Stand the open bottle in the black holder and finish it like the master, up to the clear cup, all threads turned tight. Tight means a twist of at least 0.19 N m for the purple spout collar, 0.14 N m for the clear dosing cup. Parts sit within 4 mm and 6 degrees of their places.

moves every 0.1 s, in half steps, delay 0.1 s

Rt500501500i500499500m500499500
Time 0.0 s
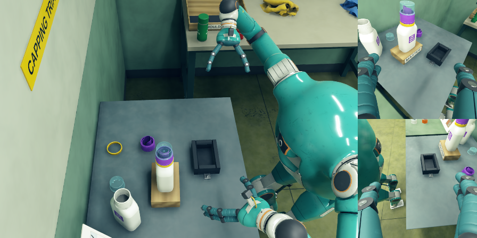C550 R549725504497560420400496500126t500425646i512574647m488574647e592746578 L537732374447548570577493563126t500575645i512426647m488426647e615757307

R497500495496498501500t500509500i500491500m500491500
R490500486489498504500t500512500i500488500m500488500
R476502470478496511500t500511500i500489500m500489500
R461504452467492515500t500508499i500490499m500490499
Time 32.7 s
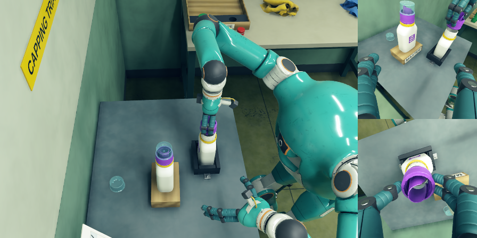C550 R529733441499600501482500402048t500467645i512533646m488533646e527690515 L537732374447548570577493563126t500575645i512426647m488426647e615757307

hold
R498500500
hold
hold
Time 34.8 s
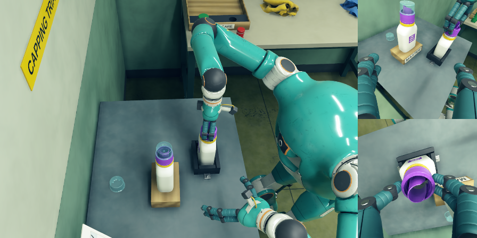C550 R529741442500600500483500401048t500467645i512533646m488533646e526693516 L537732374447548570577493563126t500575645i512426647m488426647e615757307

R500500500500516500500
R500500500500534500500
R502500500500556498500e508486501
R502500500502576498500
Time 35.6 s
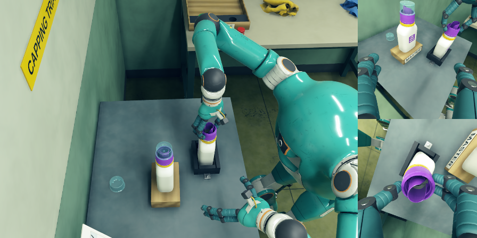C550 R529741441500600500412500453048t500467645i512533646m488533646e528689516 L537732374447548570577493563126t500575645i512426647m488426647e615757307

R500500500502610498500
R500500500502610498500
R500502500500610498500e512480500
R500502500500610498500
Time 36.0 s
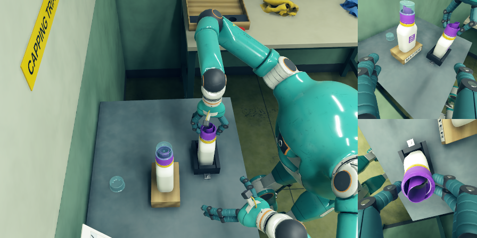C550 R529741441500600500406500534048t500467645i512533646m488533646e531685516 L537732374447548570577493563126t500575645i512426647m488426647e615757307

R500502500502610498500
R500502500502610498500e502498500
R498502500500612500500
R498502502500612500500e499502504
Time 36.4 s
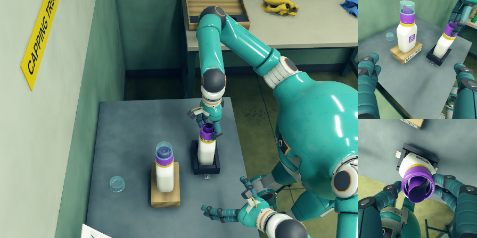C550 R529741441500600501462499593048t500467645i512533646m488533646e532682516 L537732374447548570577493563126t500575645i512426647m488426647e615757307

R500502502500610498500
R500502502500610498500e498504502
R500502500502610500500
R500502500502610500500e496506499
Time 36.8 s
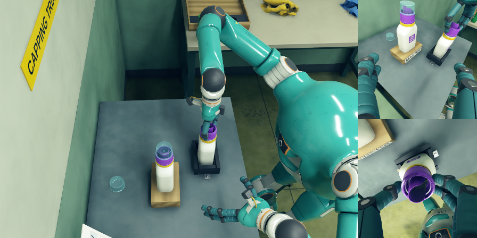C550 R529741442500600500544500590048t500467645i512533646m488533646e533682517 L537732374447548570577493563126t500575645i512426647m488426647e615757307

R500502502502610498500
R500502502500612498500e500502502
R502502502502612498500
R502502502502610498500e500500500
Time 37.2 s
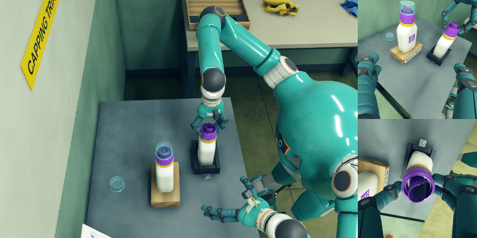C550 R529741442500600500596500527048t500467645i512533646m488533646e532682517 L537732374447548570577493563126t500575645i512426647m488426647e615757307

R502502500502610500500
R502502500502610500500e498504502
R502502500500610498500
R500502500500608498500
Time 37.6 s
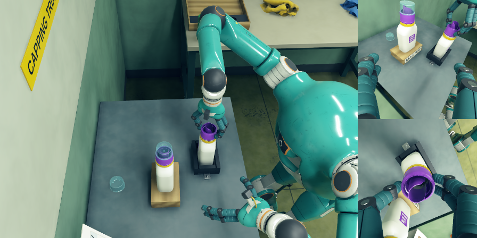C550 R529741442499600500585501447048t500467645i512533646m488533646e533682517 L537732374447548570577493563126t500575645i512426647m488426647e615757307

R500502500502596498500
R502502500502576498500
R500502500500544500500
hold
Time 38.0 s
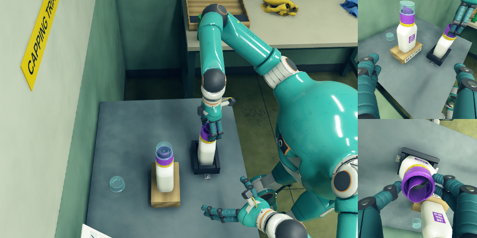C550 R529741442500600500535500406048t500467645i512533646m488533646e534680517 L537732374447548570577493563126t500575645i512426647m488426647e615757307

hold
hold
R502502500500498500500t500509499i500492499m500492499
R502502500500496500500t500501500i500499500m500499500
R500502502500494500500t500499500i500501500m500501500
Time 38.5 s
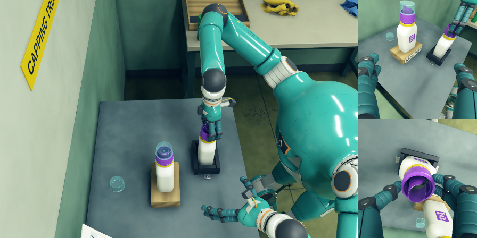C550 R529742442500600500533500406049t500467645i512533647m488533647e534680517 L537732374447548570577493563126t500575645i512426647m488426647e615757307

R500502502500492500500t500498500i500503500m500503500
R500502500500478500500t500497500i500504500m500504500
R500502500500462500500t500495500i500505500m500505500
R498500500500440500500
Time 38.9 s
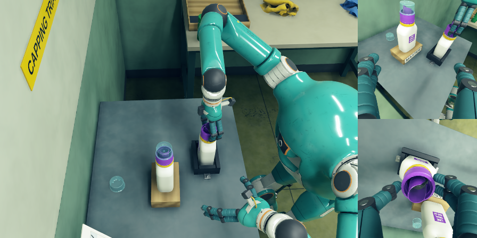C550 R529742442500600500542500409054t500464645i512536647m488536647e534680517 L537732374447548570577493563126t500575645i512426647m488426647e615757307

R498498500498422500500i500502500m500502500
R498500500498406500500
R500500498498398502500e490516499
R500500498500394502500
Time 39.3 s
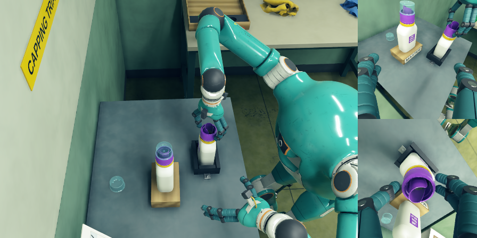C550 R529742442500600500584500446061t500460645i512539647m488539647e531684517 L537732374447548570577493563126t500575645i512426647m488426647e615757307

R500500500500394502500
R500500500498394500500e490516499
R500500500498394500500
R500500500500394502500
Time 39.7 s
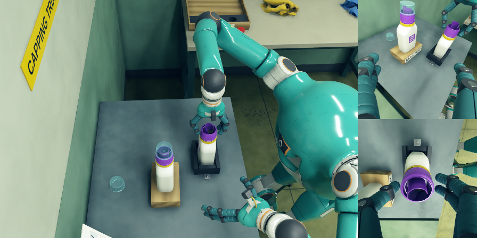C550 R529742442500600500597500523061t500460645i512539647m488539647e529688517 L537732374447548570577493563126t500575645i512426647m488426647e615757307

R500502500500392502500e490518497
R500500500498392500500
R500500500498394500500
R500500500498394502500e492516497
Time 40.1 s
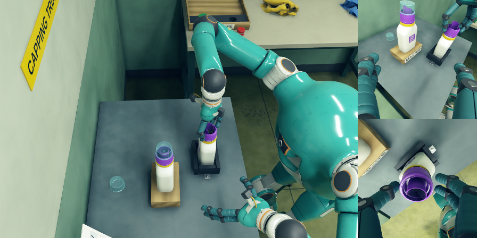C550 R529742442500600500549500587061t500460645i512539647m488539647e527692517 L537732374447548570577493563126t500575645i512426647m488426647e615757307

R500500500500392502500
R500500500500392500500
R500500500500396500500e492516497
R500500500498410500500
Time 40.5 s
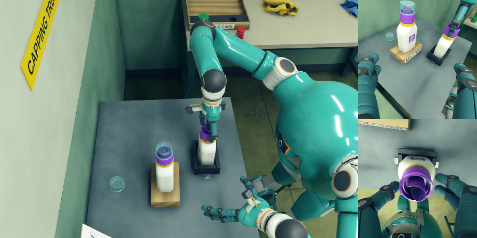C550 R529742442500600500471500596061t500460645i512539647m488539647e525697516 L537732374447548570577493563126t500575645i512426647m488426647e615757307

R500500500498430500500
R500502500500460500500
R500500500
R500500500500498500500
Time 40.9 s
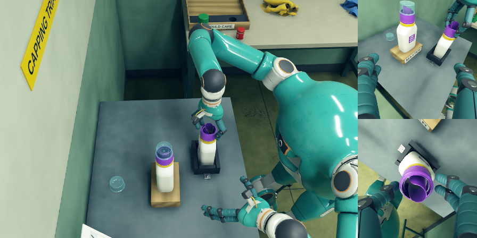C550 R529742442500600500427500568061t500460645i512539647m488539647e523699515 L537732374447548570577493563126t500575645i512426647m488426647e615757307

hold
R500500500t500504500i500496500m500496500
R500500500500504500500t500511500i500489500m500489500
R500500500500506500500t500505500i500496500m500496500
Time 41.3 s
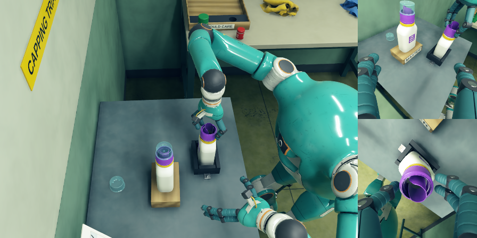C550 R529742442500600500426500567058t500462645i512538647m488538647e523699515 L537732374447548570577493563126t500575645i512426647m488426647e615757307

R500500500500510500500t500512498i500491499m500491499
R500500500500516500500t500517495i500487497m500489497
R500500500500530500500t500518495i500485497m500487497
R500500500500546500500t500519495i500483496m500485497e506486501
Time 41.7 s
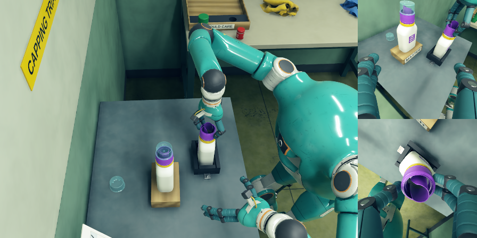C550 R529742442500600500434500575049t500467645i512534647m488533646e524699515 L537732374447548570577493563126t500575645i512426647m488426647e615757307

R500500500500566500500
R500500500502582500500
R500500500502594500500
R500500500500600500500e510480503
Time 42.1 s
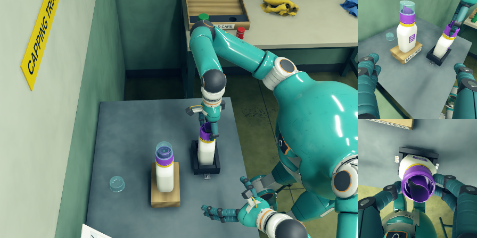C550 R529742442500600500482500598048t500467645i512534646m488532646e525696516 L537732374447548570577493563126t500575645i512426647m488426647e615757307

R500500500500602498500
R500500500502602498500
R500500500502600498500e510480501
R500500500502600500500
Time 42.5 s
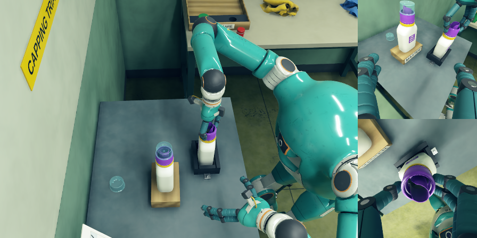C550 R529742441500600500556500583048t500467645i512534646m488532646e526693516 L537732374447548570577493563126t500575645i512426647m488426647e615757308

R502500502502602500500
R502500502502602498500e512480502
R500500500500602498500
R500500500502602498500
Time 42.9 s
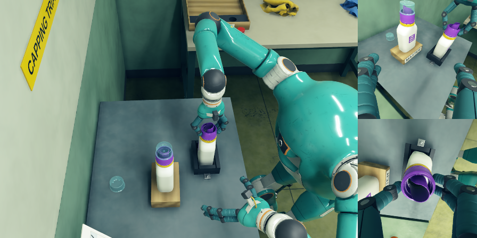C550 R529742442499600500598501521048t500467645i512534646m488532646e529688517 L537732374447548570577493563126t500575645i512426647m488426647e615757307

R502500500502600498500
R502500500500600498500e512480500
R500500500500602498500
R500500500500600498500
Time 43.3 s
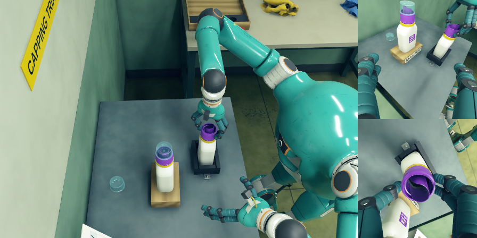C550 R529742442499600500585501447048t500467645i512534646m488532646e531684517 L537732374447548570577493563126t500575645i512426647m488426647e615757307

R500500498500590498500
R500500500500574498500e510484498
R500500500500542498500
R500500500500514500500
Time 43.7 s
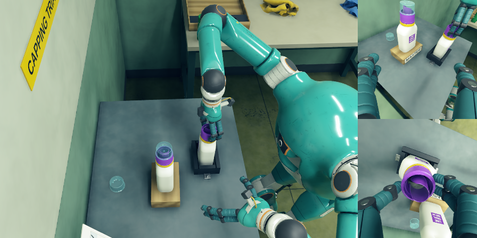C550 R529742442500600500539500408048t500467645i512534646m488532646e533681517 L537732374447548570577493563126t500575645i512426647m488426647e615757307

hold
hold
R500500500500498500500t500514497i500488498m500489498
R500500500500496500500t500505499i500496499m500496499
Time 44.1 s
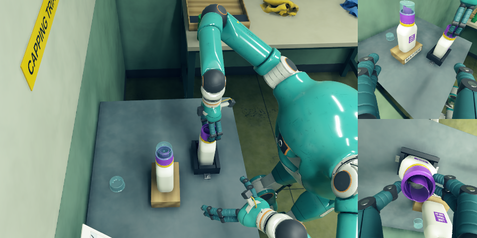C550 R529742442500600500537500407048t500467645i512534646m488532646e534680517 L537732374447548570577493563126t500575645i512426647m488426647e615757307

R502500500500494500500t500499500i500501500m500501500
R500500500500492500500t500498500i500502500m500502500
R500500500500480500500t500497500i500503500m500503500
R500500500500462500500t500496500i500504500m500504500
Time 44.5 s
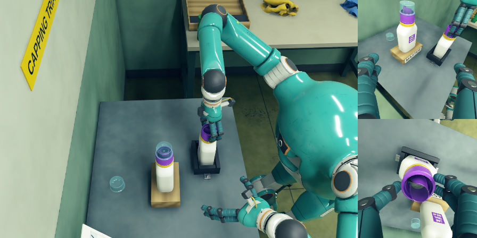C550 R529742442499600500542500409053t500465645i512536647m488534646e534681517 L537732374447548570577493563126t500575645i512426647m488426647e615757307

R500500500500440500500t500496500i500504500m500505500
R500500500498422500500i500502500m500503500
R500500500498404500500e490516502
R500500500500390500500
